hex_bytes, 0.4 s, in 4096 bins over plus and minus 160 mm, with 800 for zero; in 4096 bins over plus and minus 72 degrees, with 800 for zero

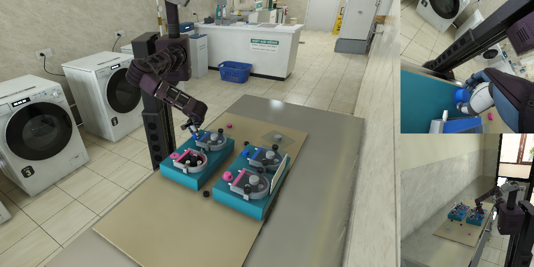R -48 605 921, 20 98 9, -45 1 90, 29, tips 12 19 105, 20 61 105, 5 60 105, -9 35 48, -18 35 43. Base. Camera 691, -2 55 84, 100 5 0

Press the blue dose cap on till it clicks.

7EF8007CA80B85A854A218008008008008008008008008008007F38367FF7F3829800800800
